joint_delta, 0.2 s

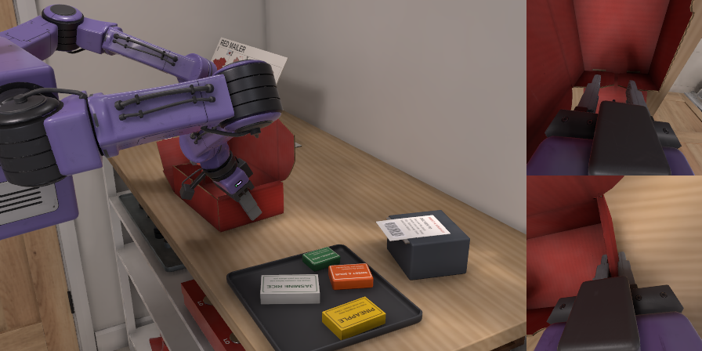R joints 98 18 60 103 -101 -73 121, 518 -28 29, 48 -1 -88, -4 -100 -1, 17. L joints 104 42 62 95 -57 -83 -27, 530 201 80, 2 0 -100, -98 18 -2, 48. Torso joints 793. Base. Camera -73 -1025 596, 49 78 -39, 84 -54 -3

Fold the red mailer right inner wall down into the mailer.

R500497497498491496506491 L486495499486499507488501 B500500500
